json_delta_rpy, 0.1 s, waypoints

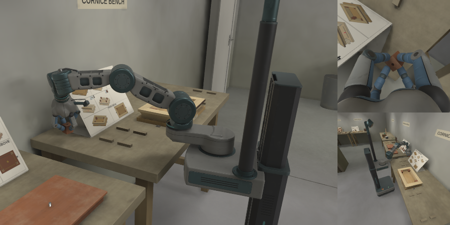R 736 43 89, 15 -39 -91, 44 85 -29, 33, tips 0 -26 157, 25 0 157, 0 26 157, -27 0 157. Base. Camera -10 1177 642, 22 -91 -34, -97 -26 5

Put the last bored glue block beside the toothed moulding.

{"arm": {"position": {"x": -23.5, "y": -6.0, "z": 34.7}, "rotation": {"roll": -0.3, "pitch": 0.1, "yaw": -0.1}, "grip": 0.11, "thumb": {"thumb_x": 0.0, "thumb_y": 9.2, "thumb_z": -3.7}, "index": {"index_x": -15.3, "index_y": 0.0, "index_z": -6.7}, "middle": {"middle_x": 0.0, "middle_y": -15.3, "middle_z": -6.6}, "ring": {"ring_x": 15.2, "ring_y": 0.0, "ring_z": -6.5}}}
